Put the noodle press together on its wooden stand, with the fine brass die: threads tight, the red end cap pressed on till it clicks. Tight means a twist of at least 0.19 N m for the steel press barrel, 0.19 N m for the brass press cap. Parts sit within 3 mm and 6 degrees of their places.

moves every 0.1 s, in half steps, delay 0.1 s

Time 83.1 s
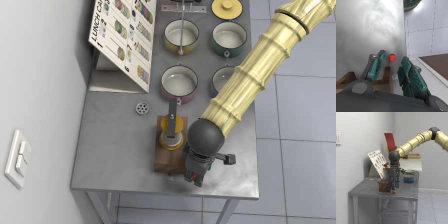C562 R521770347499600501454500411044e601670427

hold
hold
R500514500
R500530500
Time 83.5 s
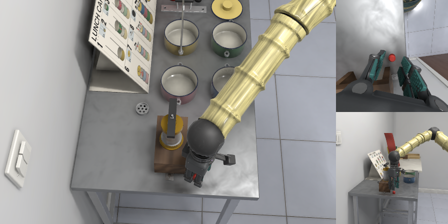C562 R521770347499600501454500411044e601670427

R499538498
R499534498e487514499
R500524500e490514503
R500516500
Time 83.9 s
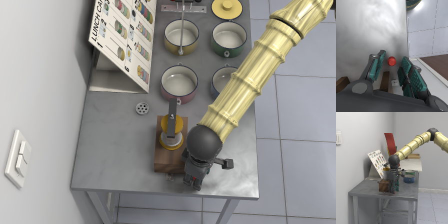C562 R521777347499600501454500411044e598672426

R500506500
hold
R502498499500500500460
R500500500500500500460
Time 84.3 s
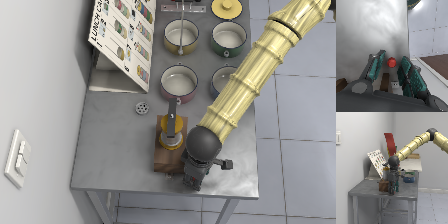C562 R521779347499600501454500411044e598673427

R500500500500500500460
R499500498500500500472
hold
hold
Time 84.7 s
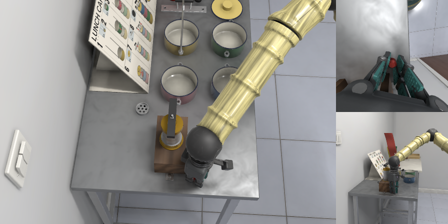C562 R521779347499600501454500411018e598673427

hold
hold
R502482499
R500462500
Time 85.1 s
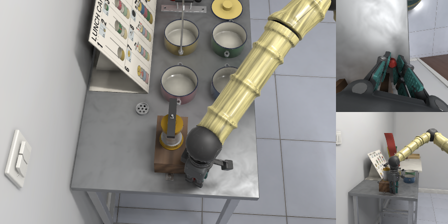C562 R521779347499600501454500411018e597673427

R500434500e521480502
R501412498502500499500e528474503
R499398498e531468498
R499394498e530466496
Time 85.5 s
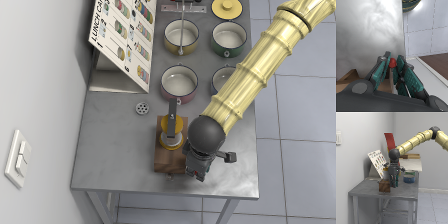C562 R521763347499600501454500411018e602669427

R499392498e530466496
R498394501e528466495
R492396510e525472493
R481400522e521478494
